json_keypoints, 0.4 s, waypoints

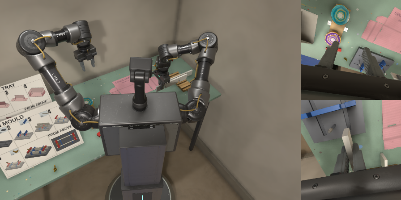R 446 -163 141, 0 0 -100, 89 45 0, 10. L 430 270 341, 0 0 -100, 59 -81 0, 50. Base. Camera -596 39 1197, 66 -9 -75, -9 -100 3
{"right": {"points": [446.3, -163.2, 260.6, 433.0, -169.9, 140.6, 459.4, -156.6, 140.6]}, "left": {"points": [431.0, 269.9, 461.0, 451.0, 241.8, 340.8, 409.8, 298.3, 341.1]}, "base": [0.0, 0.0, 0.000]}

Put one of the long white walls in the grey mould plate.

{"right": {"points": [380.0, -29.9, 275.1, 370.9, -34.3, 155.1, 389.1, -25.2, 155.1]}, "left": {"points": [431.0, 270.2, 461.1, 451.1, 242.0, 341.0, 409.9, 298.5, 341.2]}}
